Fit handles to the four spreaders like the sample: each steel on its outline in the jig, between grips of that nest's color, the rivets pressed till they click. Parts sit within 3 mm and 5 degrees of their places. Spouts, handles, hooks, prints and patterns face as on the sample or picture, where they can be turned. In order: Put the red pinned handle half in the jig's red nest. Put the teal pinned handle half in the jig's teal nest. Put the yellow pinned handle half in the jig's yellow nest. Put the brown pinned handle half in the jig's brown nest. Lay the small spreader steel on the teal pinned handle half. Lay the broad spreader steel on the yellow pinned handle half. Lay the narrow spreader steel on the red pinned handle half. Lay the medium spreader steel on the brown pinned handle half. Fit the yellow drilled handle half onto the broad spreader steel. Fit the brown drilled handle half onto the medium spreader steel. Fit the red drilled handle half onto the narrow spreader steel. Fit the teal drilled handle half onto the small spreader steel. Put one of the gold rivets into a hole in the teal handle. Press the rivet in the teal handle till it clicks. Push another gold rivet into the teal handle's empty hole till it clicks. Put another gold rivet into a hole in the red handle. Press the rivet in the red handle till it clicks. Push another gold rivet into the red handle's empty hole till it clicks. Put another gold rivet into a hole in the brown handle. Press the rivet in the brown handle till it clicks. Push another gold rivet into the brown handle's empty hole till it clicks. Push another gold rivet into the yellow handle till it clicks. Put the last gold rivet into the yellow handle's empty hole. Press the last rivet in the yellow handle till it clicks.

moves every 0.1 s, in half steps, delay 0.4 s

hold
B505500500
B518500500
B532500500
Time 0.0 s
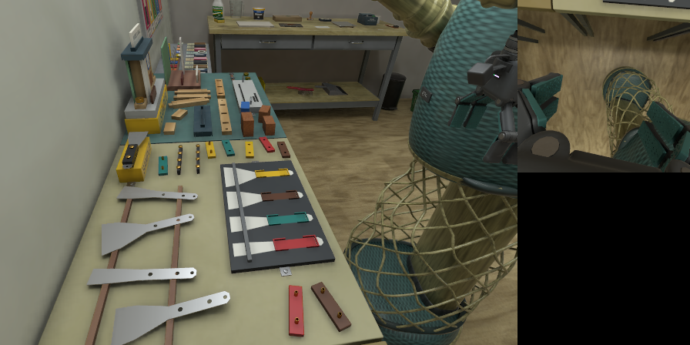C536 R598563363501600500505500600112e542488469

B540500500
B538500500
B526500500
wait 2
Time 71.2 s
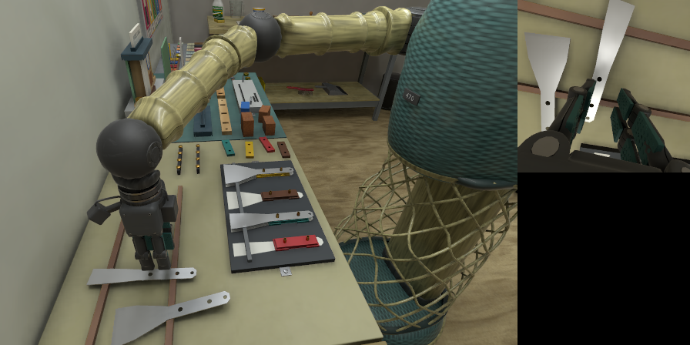C536 R453617338501600501491500600035e501542447

R500502500
hold
hold
hold
R500514500500502500497
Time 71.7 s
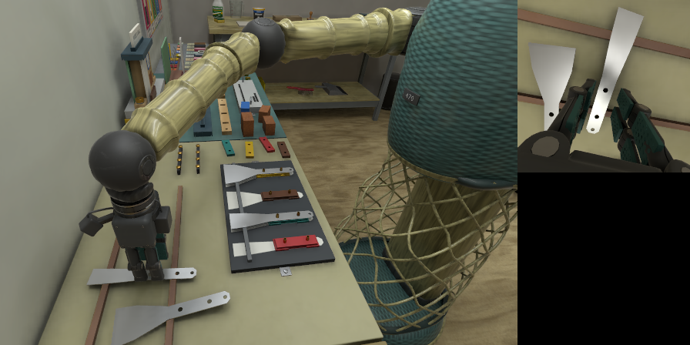C536 R452619337500600500491500600035e501543446

R500528500
R499530502
R497520500
R500510500
R501504498500500500484
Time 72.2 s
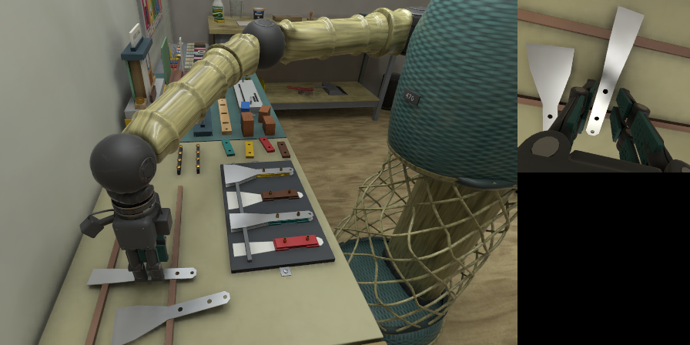C536 R452621337500600500492500600032e501544445

hold
hold
hold
R502498501
R504484501
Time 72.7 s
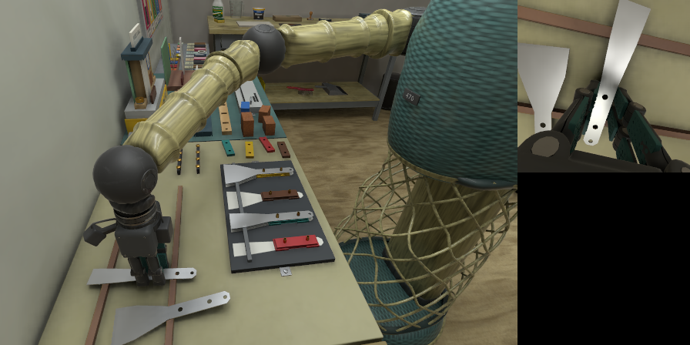C536 R452625337500600500492500600024e502547445

R509468502
R534460512500498500500
R565462521
R593476531500496500500e475474567
R612490536e476486568
R621498538500494497490e480488563
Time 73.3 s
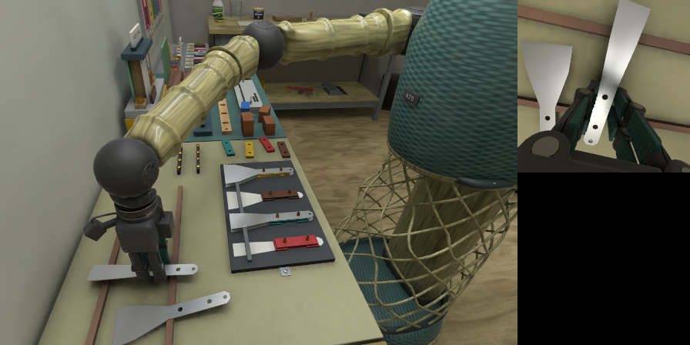C536 R455620338500600500492500600023e500543448

R620496535500494497500
R624504538503494497500
R619500537503494497500
R612500536
R602502533501496498500
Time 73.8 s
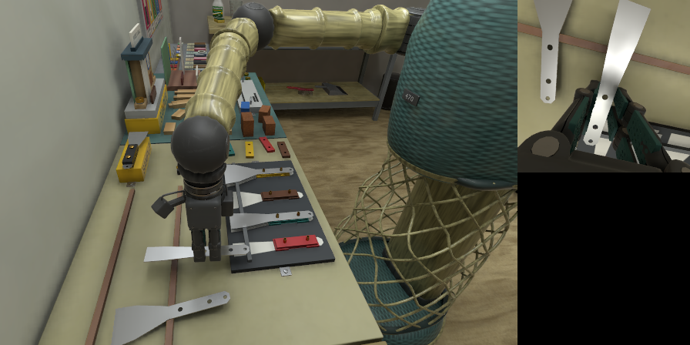C536 R485617347499600499487501599023e494537466

R584502526e497500513
R566504520
R544506512
R525506507
R512504502
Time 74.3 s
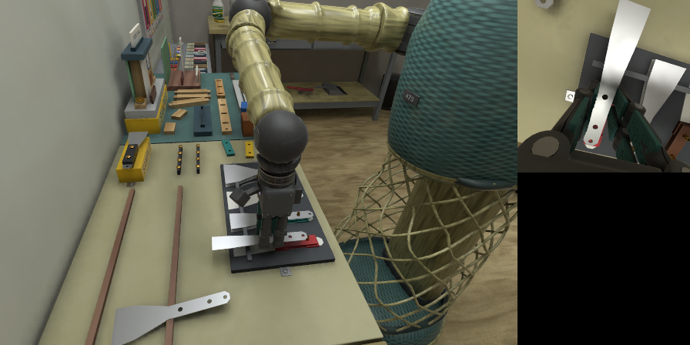C536 R513617356499600500483500599023e493533473

R503504500
hold
hold
hold
R500502500
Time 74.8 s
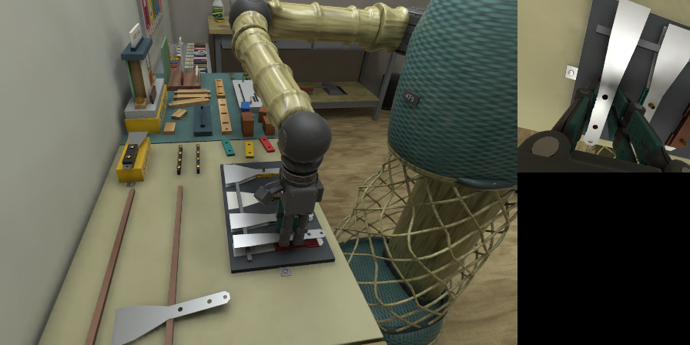C536 R520618358500600500483500599023e493534473

R499506502500498500500
R499508502
R500508500
R500508500
R500508500
R500508500
R502508501
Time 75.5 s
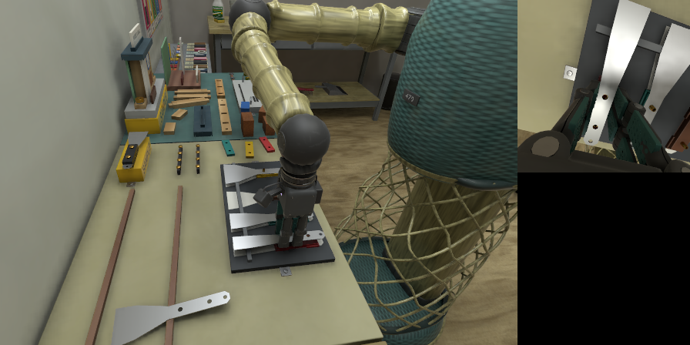C536 R519620358500600500483500598023e493535473

R501508498
R501508498
R500500500
hold
hold
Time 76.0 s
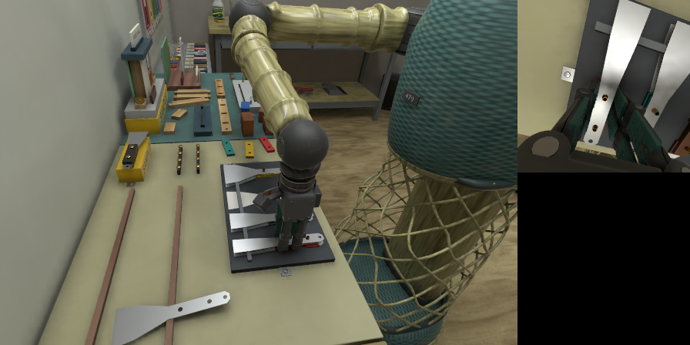C536 R519622358500600500483500598023e493536472

hold
hold
hold
R500500500500500500510
R501500498500500500507
hold
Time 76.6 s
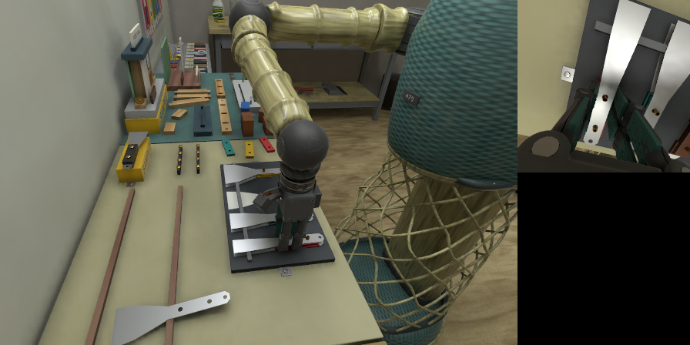C536 R519622358500600500483500598023e493536473

hold
R500498500
R498486499
R495472496500500500504
R474468479
R448472456
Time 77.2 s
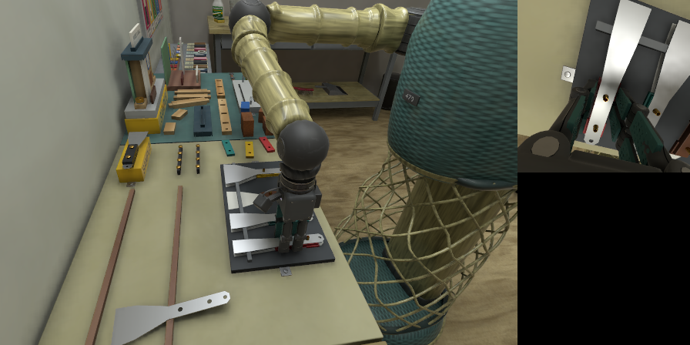C536 R520622358500600500483500598031e493536472

R425482434500498500500
R407492420
R401498415499496502500
R400500417499496502500
R403502419
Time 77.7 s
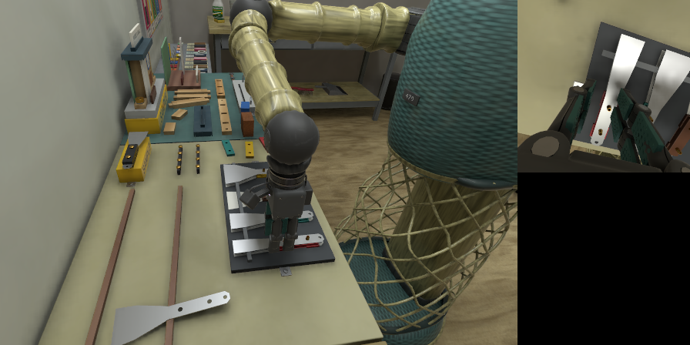C536 R511615351500600500482500598035e494533470

R411502423499498502500
R426506435
R442512451499498504500
R463516470
R481516485
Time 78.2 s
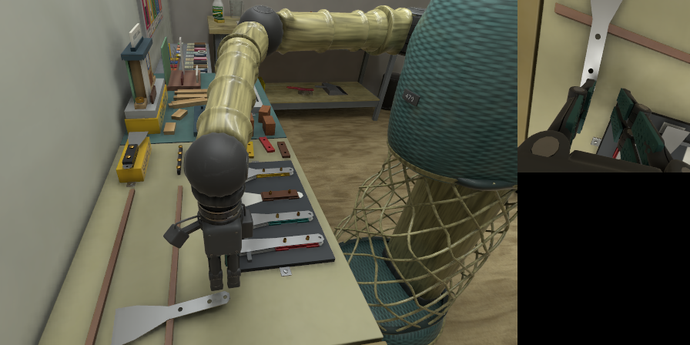C536 R483615327502600501479500598035e502538444

R493514497
hold
R501502498
hold
hold
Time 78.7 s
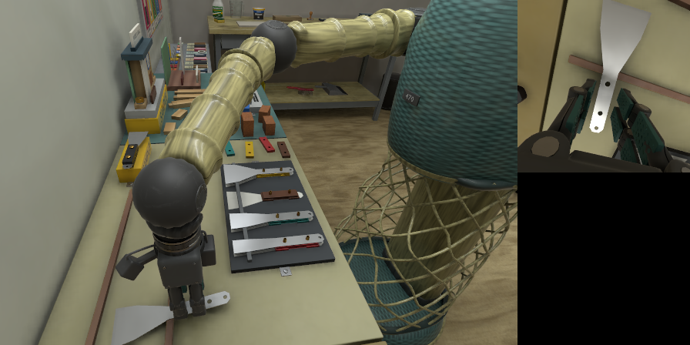C536 R473618320500600501479499598035e507542434

hold
R502510504500496490497
R505520507501492480500
R503524505501494483500
R500520503502496491500
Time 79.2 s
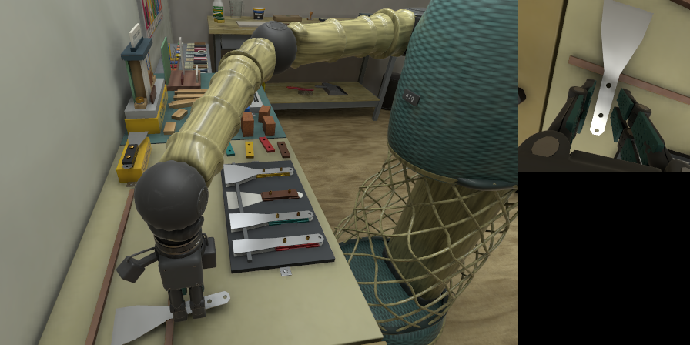C536 R474619319500600500479500598035e507543434

R502510501
R500502500500500500484
hold
hold
hold
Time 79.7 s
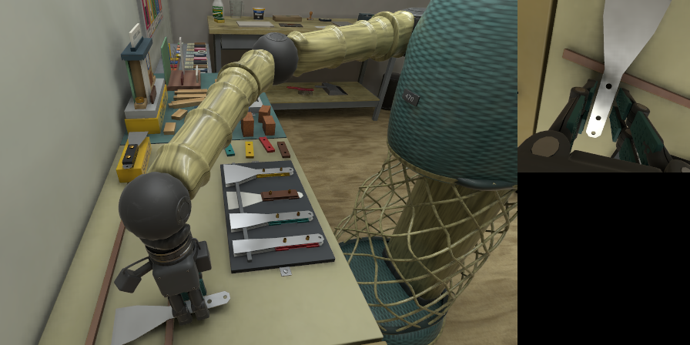C536 R474624320511599502474501597032e509549432

R502496501
R503482503500500500490
R505468509
R521466538
R537472569499502502500
R549482596500502503500
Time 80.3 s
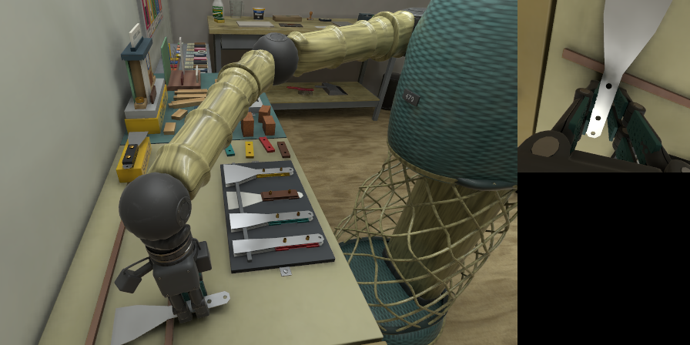C536 R474623321511599501474501597023e508548432

R558492610500504503500e450482629
R564498615500504503500
R564498615500504503500
R564500615500504503500
R562502614500504503500
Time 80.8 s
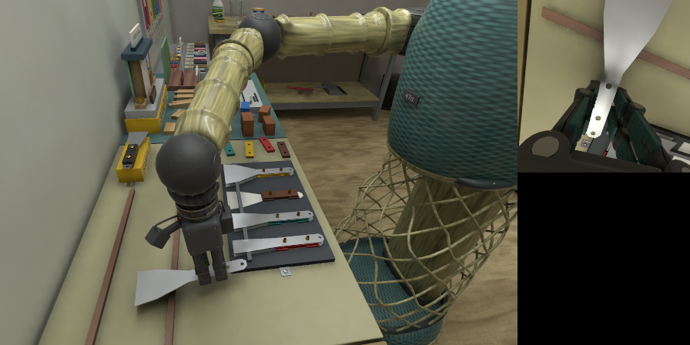C536 R483617337508600501475501597023e499541451

R562500614502504504500
R562500614502506504500
R562500609e499488594
R555500601502504501500e502492587
R545502585e504496568
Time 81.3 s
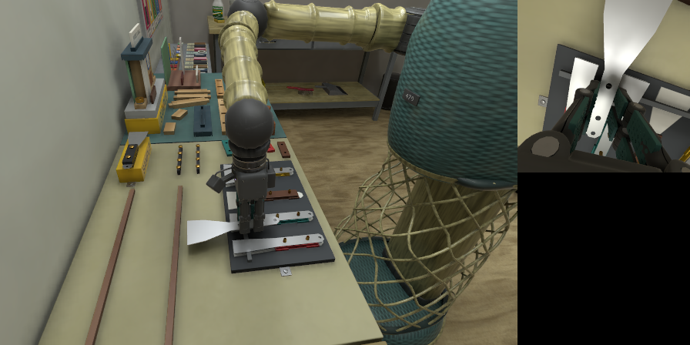C536 R501616371502600499480501598023e491534490

R535504564502502501500e504500552
R526506541
R514508524
R505506509
R502504501
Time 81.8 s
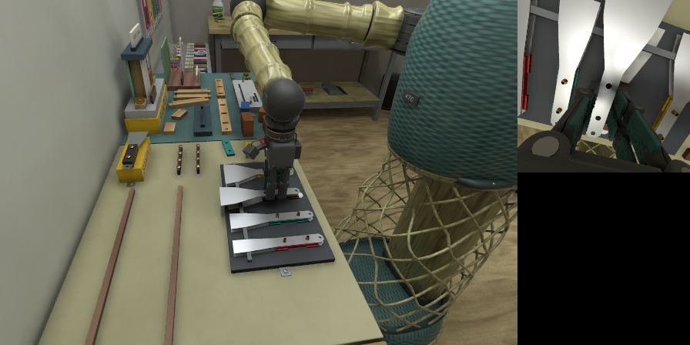C536 R515617396500600499483501599023e491532512

hold
R500500500
hold
hold
hold
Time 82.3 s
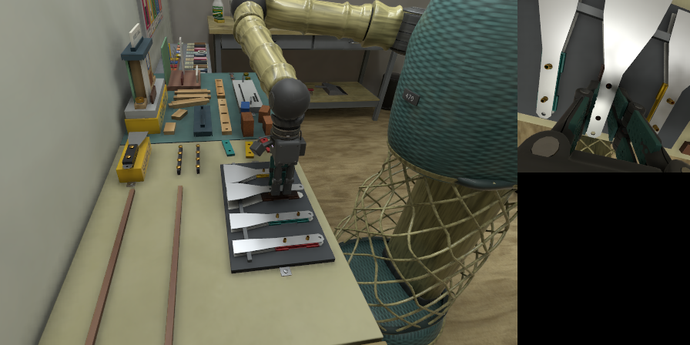C536 R517618399500600500483500599023e491532514

R501504498500498500500
R501508498
R500510500
R500508500
R502508501
R503508500
R501508498
R498508499
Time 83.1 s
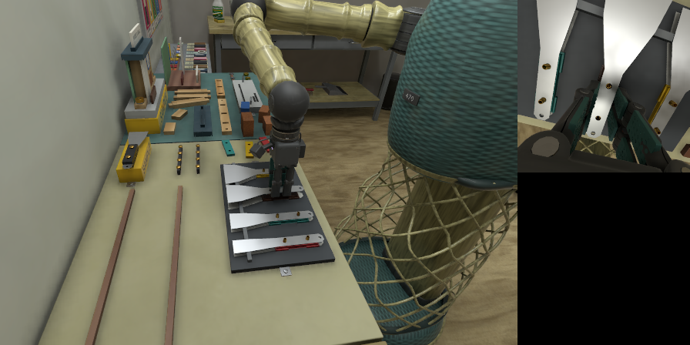C536 R517620399500600500483500598023e491534514

R500508500
R500500500
hold
hold
hold
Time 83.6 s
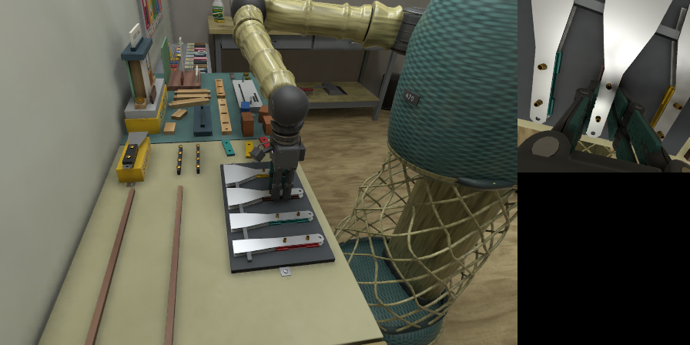C536 R517622399500600500483500598023e491534514

hold
hold
R500500500500500500510
R500500500502500501507
hold
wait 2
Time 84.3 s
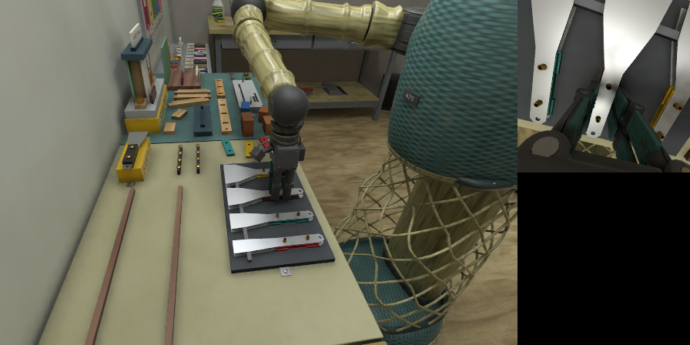C536 R517622399500600500483500598023e491534514

R500486500
R499472504500500500505
R491468527500510500500
R482472555500524500500
R474482574498546499500e516494582
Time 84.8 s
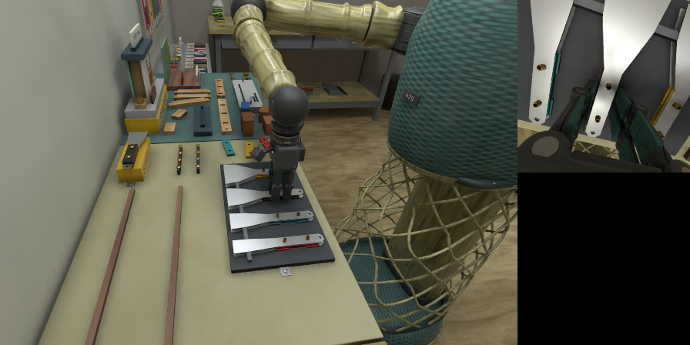C536 R517622399500600500483500598030e491534513

R473492581500564500500e519504592
R472498583500574500500
R472500580500576500500
R472500580500576500500
R473500581500576500500e533504583
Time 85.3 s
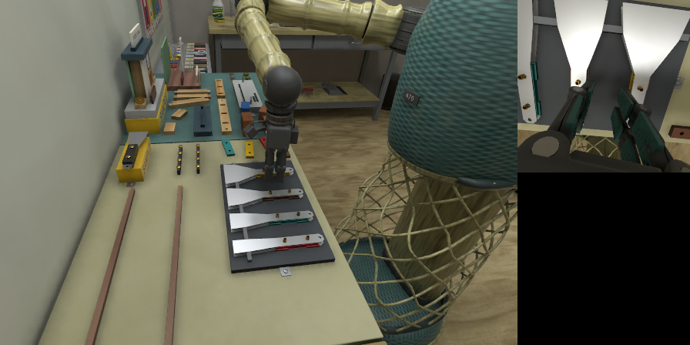C536 R512615412500600500508500600035e493530525

R472500583500576500500e536506586
R472500583501576498500e539506583
R472500580501576498500e539504575
R473504578502574501500e540504571
R475508572502560501500e540506568
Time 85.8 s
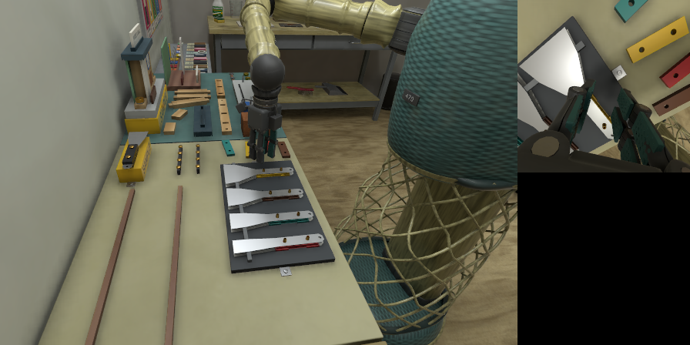C536 R504615437500600499577501564035e503531555

R480516563500540500500e536512554
R485520541500520500500e524512534
R491520518
R497514503
R500506500
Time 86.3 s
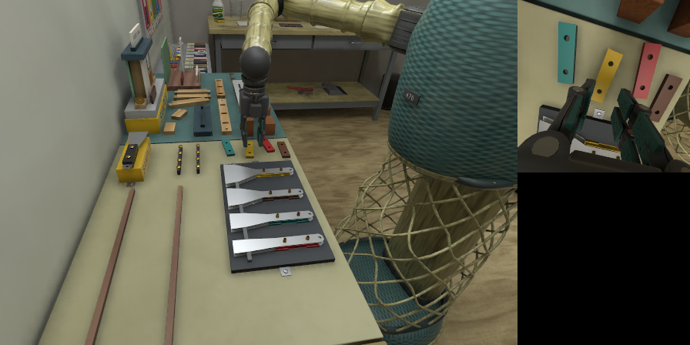C536 R497617457500600499600500510035e514533574

hold
hold
hold
hold
hold
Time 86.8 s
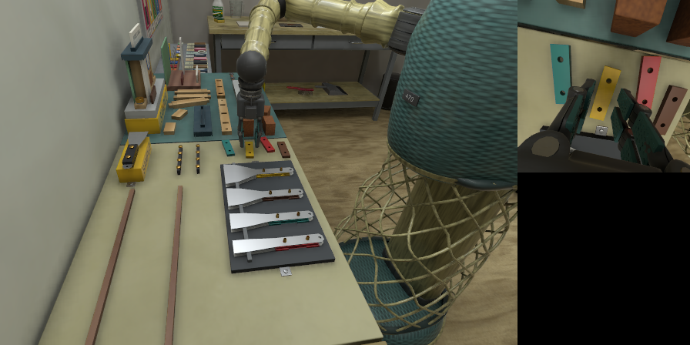C536 R495620460500600500600500507035e515534576

R501512498
R503526497
R501528496
R500520497
R500510500
R502502501500500500482
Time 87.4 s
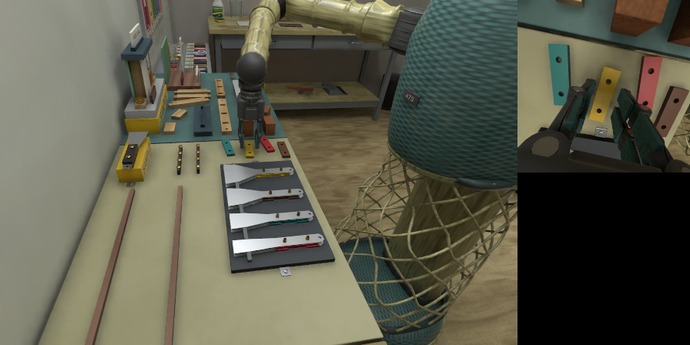C536 R496623460500600500600500507035e515535575

hold
R501500498
hold
R501498498
R501482498
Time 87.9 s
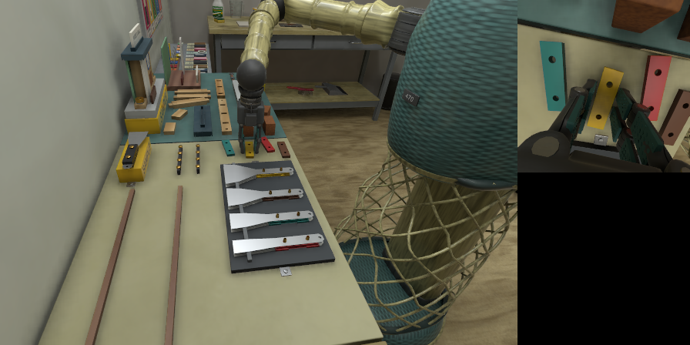C536 R495626460500600500600500507026e515536575

R502462494502496501490
R511454480502476501500e493484489
R519458464500454500500
R523472452501436498500
R524484448501424498500
R524494448500420500500e472494455
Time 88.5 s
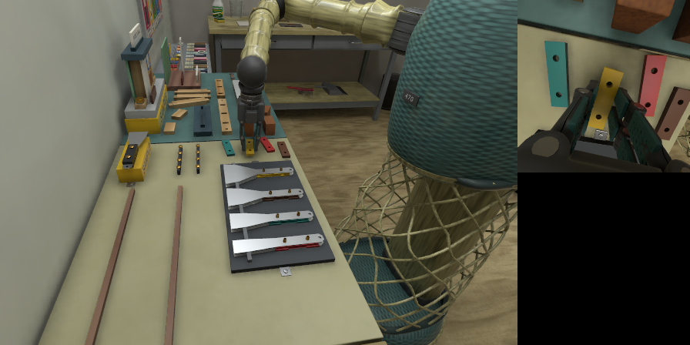C536 R496620459499600500599501511025e514533574

R526498449500420500500e474500456
R527500450500420500500e473500450
R527498447500420500500e473496450
R525498446500420500500e475496449
R527502447500420500500e476498450
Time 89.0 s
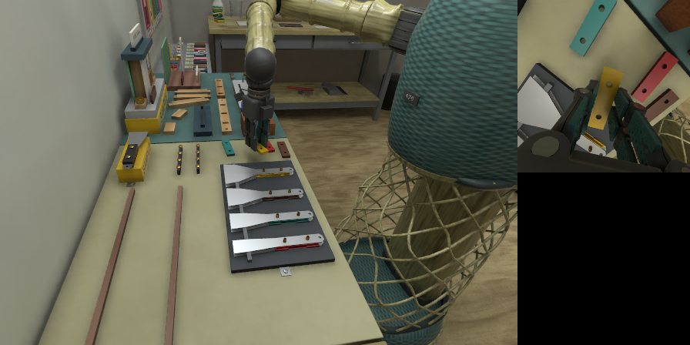C536 R502615446500600500572500569025e507530562

R527502447500428500500e477498446
R526502449500442500500e478498444
R520504462501466498500
R512506479
R505506491
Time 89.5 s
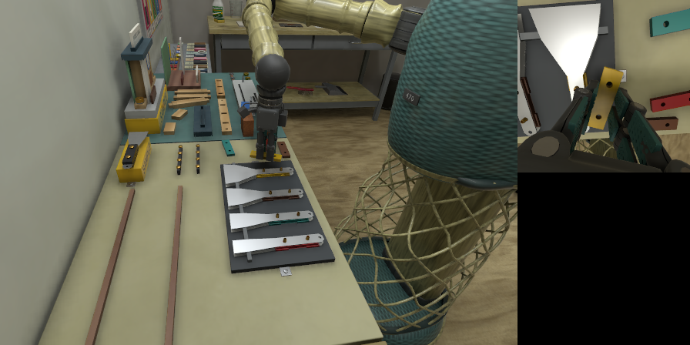C536 R509615433499600500511500599025e501530550

R503504497
hold
R500500500
hold
hold
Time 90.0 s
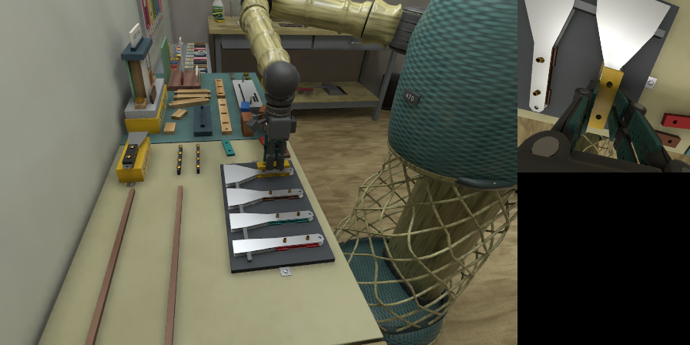C536 R513616424500600500483500599025e497530540

hold
R498502499
R498506499500498500500
R500508500
R500508500
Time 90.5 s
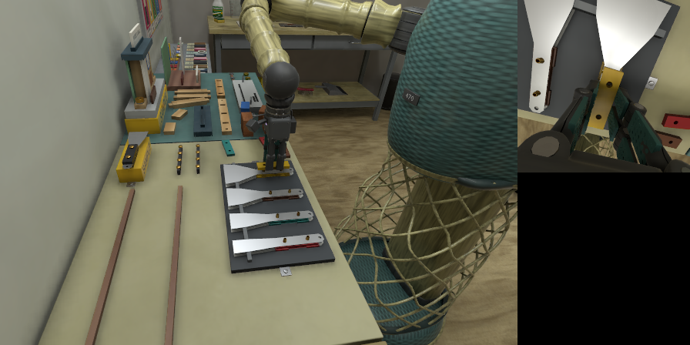C536 R513617424500600500484500599025e497530540

R500510500
R500510500
R501510498
R501508498
R500500500
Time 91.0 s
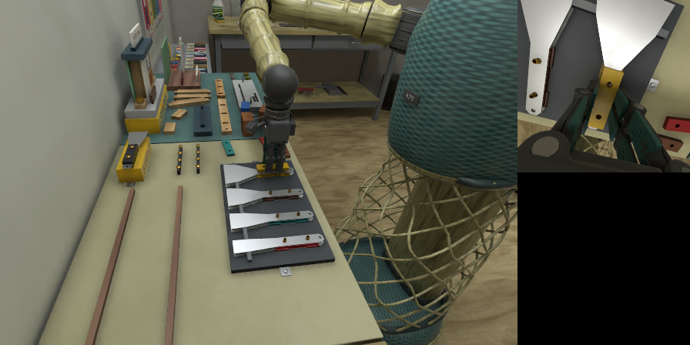C536 R513619424500600500483500598025e497531540

R500500500
hold
hold
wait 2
R500500500500500500510
R500500500499500502507
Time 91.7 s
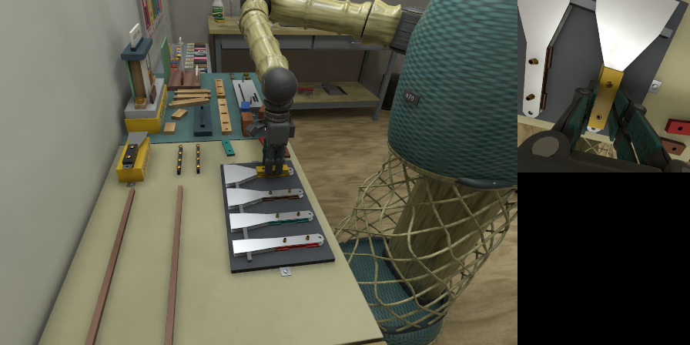C536 R513620424500600500483500598025e497531540

hold
hold
hold
R502492501
R502478504500500500504
R508474519500514500500
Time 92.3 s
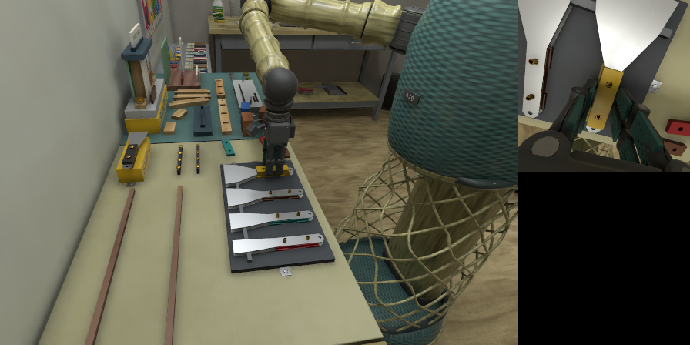C536 R513620424500600500483500598032e497531540

R513480541500534500500
R516488554500552500500
R517492555500568500500e523504557
R517496552500576500500e524510553
R517500552501578498500e525508558
R516500554501578498500e527506555
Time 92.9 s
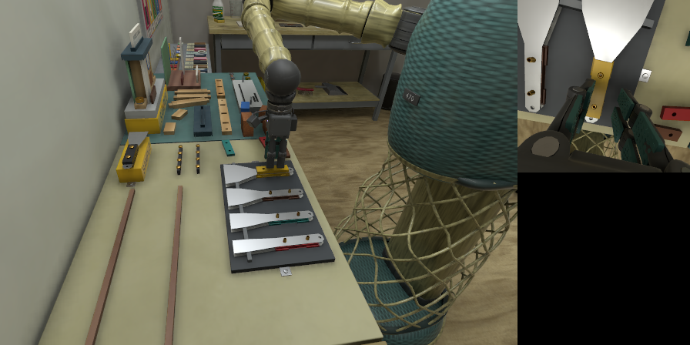C536 R515616429500600500495500600036e499529545

R516500554500576500500e530506555
R517502552500576500500e532508556
R515502551500578500500e533508555
R517508552500572500500e536514554
R516514554500564500500
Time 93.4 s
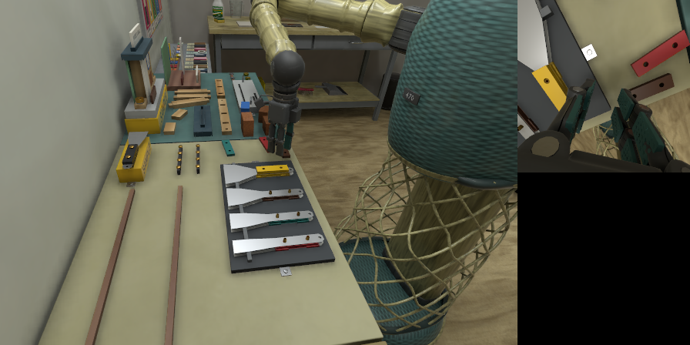C536 R519615444500600500560500580036e506530561

R513518541500544500500
R507520521
R503516505501504498500
R500508500
R500502500
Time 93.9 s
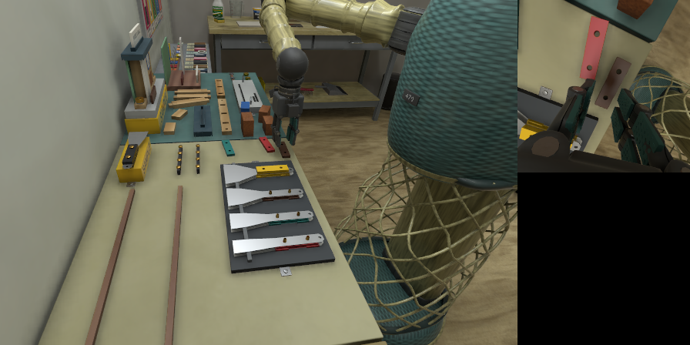C536 R523617460499600500598501519036e518534579

hold
hold
R501502498500500500497
R501514498
R501524498
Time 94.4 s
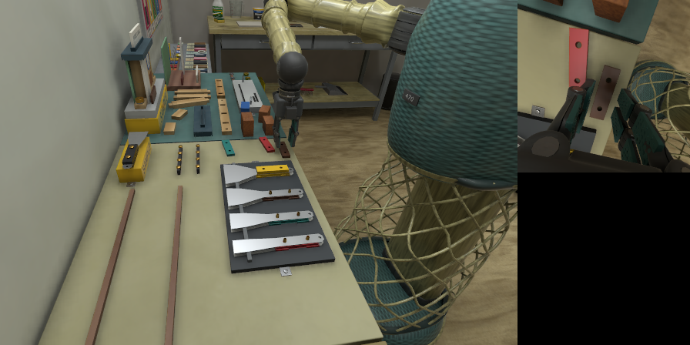C536 R524620462500600500599500515036e518535579

R500526497
R500520497
R501510498
R502504501500500500484
hold
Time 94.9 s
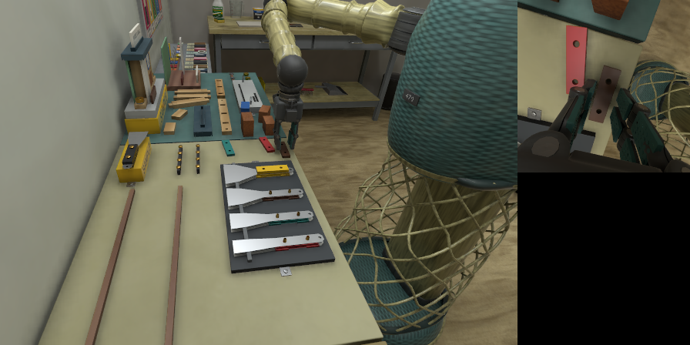C536 R524623462500600500599500515033e517537578

hold
hold
R501496498
R500482497
R499466494500498500500e502490501
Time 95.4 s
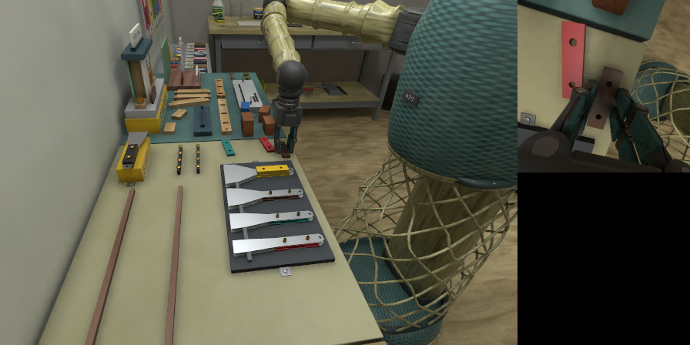C536 R524626462500600500599500515025e517537578

R499456473500488500500
R495456449502474501500
R492470427502452501500
R491486416500436500500e448488412
R491494413500428500500
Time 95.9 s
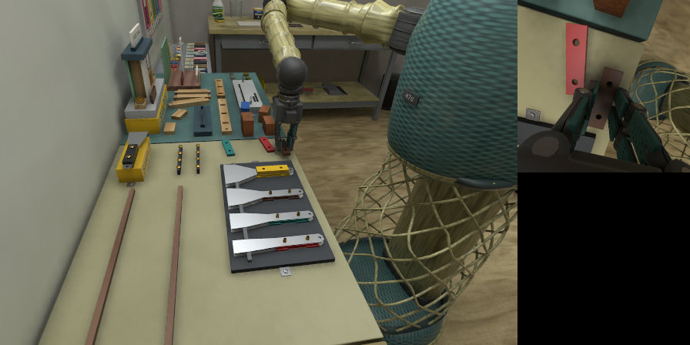C536 R524621461500600500599500517025e516535577

R489498414500426500500
R491500413500426500500e458494412
R492500411498428499500e465500410
R492500414498428499500e469498414
R491500416500426500500e472500416
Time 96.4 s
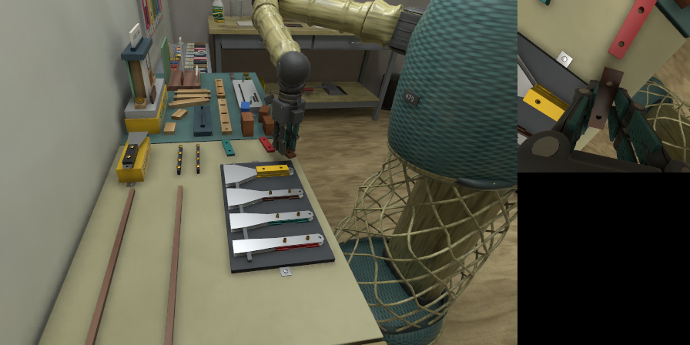C536 R522615442500600501581500559025e505530558

R491498416499426502500
R494500415499432502500
R493500425500450500500
R493502438500470500500
R495504458497486500500e494510462
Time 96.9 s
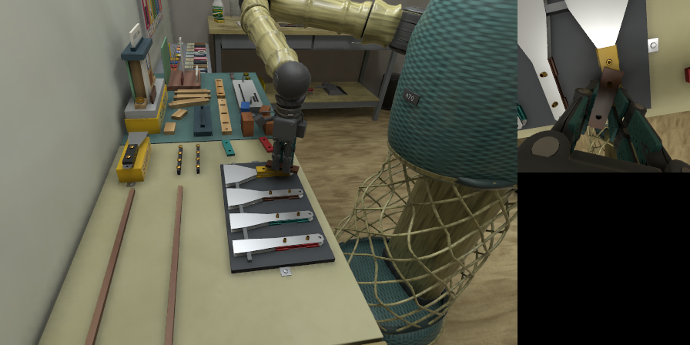C536 R519615416500600501516499599025e494529528

R498506478e497512485
R498506493e499506494
Re500502500
hold
R501500498
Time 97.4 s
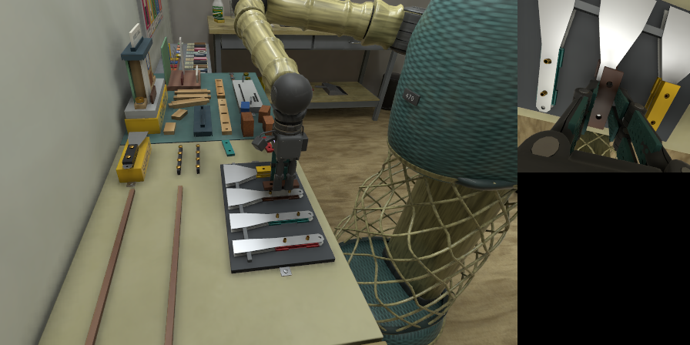C536 R518616400500600500483500599025e492529514

hold
hold
hold
R502502501
R502506501
R500510500
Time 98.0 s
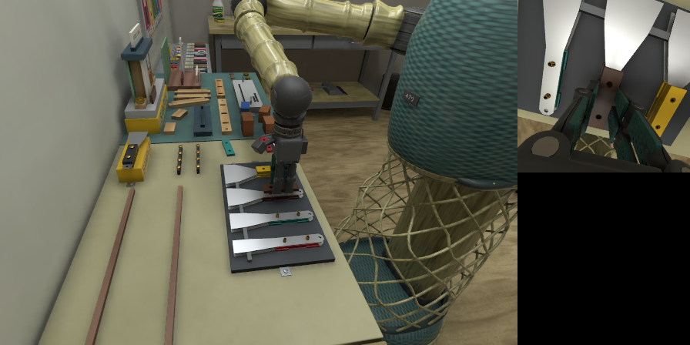C536 R518617399500600500483500599025e491530514

R500510500
R501510498
R501510498
R500510500
R500508500
R500508500
